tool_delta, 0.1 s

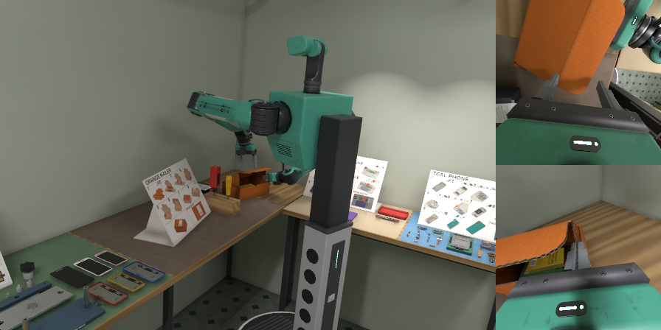R 154 700 2311, -62 28 73, 77 5 64, 2. L 49 600 2180, 24 97 6, 83 -18 -52, 76. Base. Camera 801, 2 26 96, 100 -7 0

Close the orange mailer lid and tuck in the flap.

R499500500500500500499 L532487504482482517504 B500500500
